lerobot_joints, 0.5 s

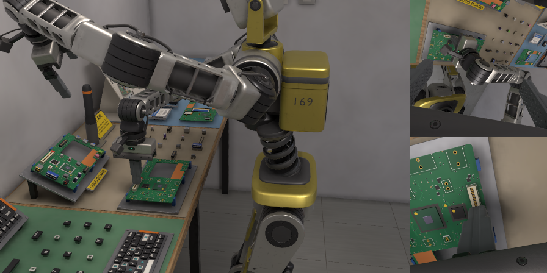R joints 62 6 -81 91 -118 96 171, 376 49 897, 1 1 -100, 100 0 1, 0. L joints 125 43 -109 74 -36 90 -139, 473 180 1244, -9 -54 -83, 16 -83 53, 110. Torso joints 465. Base. Camera -37 1197 1569, 17 -90 -41, -98 -18 -2
{"right_j1.pos": 62.5, "right_j2.pos": 5.9, "right_j3.pos": -80.6, "right_j4.pos": 91.1, "right_j5.pos": -117.7, "right_j6.pos": 95.8, "right_j7.pos": 171.2, "right_grip.pos": 0, "left_j1.pos": 125.4, "left_j2.pos": 43.3, "left_j3.pos": -109.0, "left_j4.pos": 74.1, "left_j5.pos": -36.0, "left_j6.pos": 90.4, "left_j7.pos": -139.3, "left_grip.pos": 100, "t1.pos": 464.6, "forward.pos": 0.0, "left.pos": 0.0, "turn_left.pos": 0.0}

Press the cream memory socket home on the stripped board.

{"right_j1.pos": 62.0, "right_j2.pos": 5.8, "right_j3.pos": -81.1, "right_j4.pos": 90.5, "right_j5.pos": -118.0, "right_j6.pos": 95.2, "right_j7.pos": 170.9, "right_grip.pos": 0, "left_j1.pos": 125.4, "left_j2.pos": 43.1, "left_j3.pos": -109.0, "left_j4.pos": 73.5, "left_j5.pos": -35.9, "left_j6.pos": 90.7, "left_j7.pos": -139.5, "left_grip.pos": 100, "t1.pos": 462.8, "forward.pos": 0.0, "left.pos": 0.1, "turn_left.pos": 0.0}
